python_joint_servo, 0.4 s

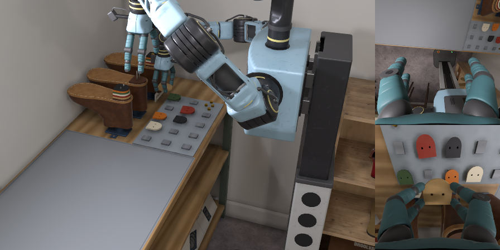R joints 55 60 -59 87 -107 89 117, 503 -371 124, 1 0 -100, 7 100 0, 45, tips 19 -30 131, 19 31 131, -19 34 131, -19 -34 131. L joints 149 33 -116 94 -42 99 -37, 404 138 484, 0 0 -100, 0 -100 0, 112, tips 19 66 131, 19 -66 131, -19 -66 131, -19 66 131. Torso joints 714. Base. Camera -43 1357 1088, 21 -82 -54, -97 -26 2
right.servo_j([0.960, 1.050, -1.027, 1.523, -1.862, 1.545, 2.037])
right.gripper.move(0.045)
right.move_thumb(0.019, -0.030, 0.131)
right.move_index(0.019, 0.031, 0.131)
right.move_middle(-0.019, 0.034, 0.131)
right.move_ring(-0.019, -0.034, 0.131)
left.servo_j([2.606, 0.576, -2.027, 1.635, -0.738, 1.721, -0.651])
left.gripper.move(0.112)
left.move_thumb(0.019, 0.066, 0.131)
left.move_index(0.019, -0.066, 0.131)
left.move_middle(-0.019, -0.066, 0.131)
left.move_ring(-0.019, 0.066, 0.131)
torso.move(0.714)
base.move(0.000, 0.000, 0.000)

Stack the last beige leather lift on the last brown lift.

right.servo_j([1.190, 0.926, -1.026, 1.477, -1.822, 1.771, 2.106])
right.gripper.move(0.030)
right.move_thumb(0.019, -0.023, 0.129)
right.move_index(0.019, 0.019, 0.128)
right.move_middle(-0.019, 0.020, 0.128)
right.move_ring(-0.019, -0.021, 0.129)
left.servo_j([2.607, 0.575, -2.026, 1.631, -0.737, 1.725, -0.652])
torso.move(0.713)
